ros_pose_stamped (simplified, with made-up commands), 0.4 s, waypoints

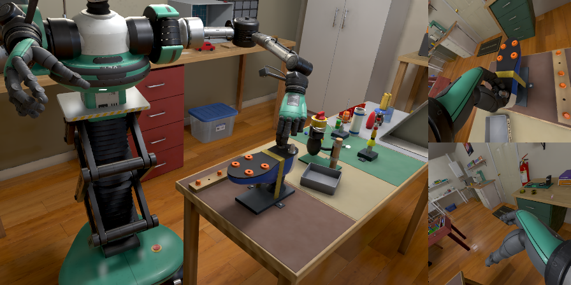R 527 -187 409, 63 56 -54, 70 -72 6, 96, tips 15 -12 123, 21 106 124, 4 106 125, -13 107 122, -28 104 102. L 487 396 172, -2 0 -100, -71 70 2, 21, tips 15 -29 125, 24 -64 126, 6 -65 126, -9 -40 64, -22 -40 57. Base. Camera 1136 -254 614, -75 47 -46, 51 86 5
right_pose: {position: {x: 0.5265, y: -0.1872, z: 0.4088}, orientation: {x: -0.806, y: -0.344, z: -0.456, w: 0.156}}
right_gripper: {position: 0.0960}
right_thumb: {thumb_x: 0.0150, thumb_y: -0.0120, thumb_z: 0.1231}
right_index: {index_x: 0.0211, index_y: 0.1056, index_z: 0.1242}
right_middle: {middle_x: 0.0040, middle_y: 0.1063, middle_z: 0.1253}
right_ring: {ring_x: -0.0125, ring_y: 0.1067, ring_z: 0.1216}
right_little: {little_x: -0.0281, little_y: 0.1044, little_z: 0.1022}
left_pose: {position: {x: 0.4874, y: 0.3957, z: 0.1717}, orientation: {x: 0.387, y: -0.922, z: -0.005, w: 0.007}}
left_gripper: {position: 0.0210}
left_thumb: {thumb_x: 0.0150, thumb_y: -0.0288, thumb_z: 0.1245}
left_index: {index_x: 0.0238, index_y: -0.0644, index_z: 0.1256}
left_middle: {middle_x: 0.0061, middle_y: -0.0651, middle_z: 0.1256}
left_ring: {ring_x: -0.0095, ring_y: -0.0399, ring_z: 0.0635}
left_little: {little_x: -0.0218, little_y: -0.0400, little_z: 0.0574}
base: {forward: 0.0000, left: 0.0000, turn_left: 0.000}

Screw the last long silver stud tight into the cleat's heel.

right_pose: {position: {x: 0.5268, y: -0.1873, z: 0.4088}, orientation: {x: -0.806, y: -0.344, z: -0.456, w: 0.155}}
left_pose: {position: {x: 0.4888, y: 0.3940, z: 0.1718}, orientation: {x: 0.690, y: -0.724, z: -0.002, w: 0.006}}
left_gripper: {position: 0.0207}
left_thumb: {thumb_x: 0.0151, thumb_y: -0.0286, thumb_z: 0.1246}
left_index: {index_x: 0.0238, index_y: -0.0641, index_z: 0.1257}
left_middle: {middle_x: 0.0061, middle_y: -0.0653, middle_z: 0.1255}
left_ring: {ring_x: -0.0095, ring_y: -0.0399, ring_z: 0.0659}
left_little: {little_x: -0.0207, little_y: -0.0388, little_z: 0.0593}
base: {forward: 0.0000, left: 0.0001, turn_left: 0.000}
